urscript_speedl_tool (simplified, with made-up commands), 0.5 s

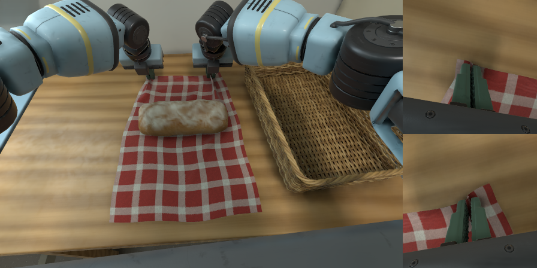R 31 424 527, 0 93 36, 100 -1 3, 6. L -164 424 520, -1 93 36, 100 -1 4, 2. Base. Camera 440, 0 83 56, 100 0 0

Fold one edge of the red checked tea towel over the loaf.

right: speedl(in_tool([0.001, -0.016, -0.002, 0.00, 0.00, 0.01]), a=5)
right: rq_move(241)
left: speedl(in_tool([-0.001, 0.010, -0.002, 0.00, 0.00, 0.00]), a=5)
left: rq_move(243)
set_base([0.000, 0.000, 0.000])
